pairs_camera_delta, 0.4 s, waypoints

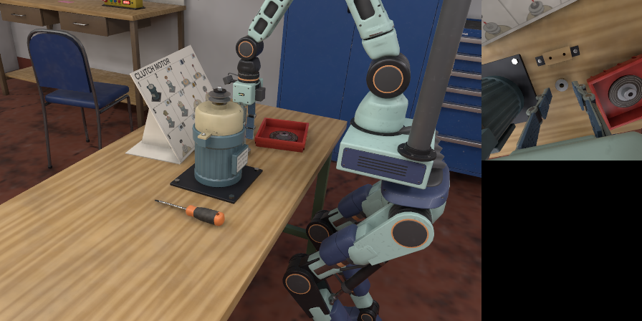R 17 -78 1314, -3 89 46, 42 -41 81, 52. Base. Camera 606, 4 -88 -46

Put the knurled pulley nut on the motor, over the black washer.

position x=-2 y=+34 z=+18 rotation rx=+0.1 ry=-0.1 rz=+0.2 | base forward=+0 left=+0 turn_left=+0.0
